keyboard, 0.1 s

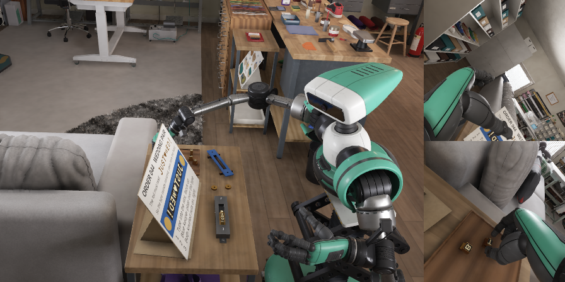R -159 991 1397, 1 100 -1, -99 1 -11, 11, tips 15 29 125, 15 65 125, 6 44 74, -10 40 66, -21 39 59. L 220 652 676, -71 -11 69, 70 -1 72, 96, tips 15 12 123, 21 -106 124, 4 -106 125, -13 -107 122, -28 -104 102. Base. Camera 1029, 3 54 84, 100 -6 0

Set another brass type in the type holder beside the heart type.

R> f2 x1 thumb 0 3 -1 index 0 -1 0
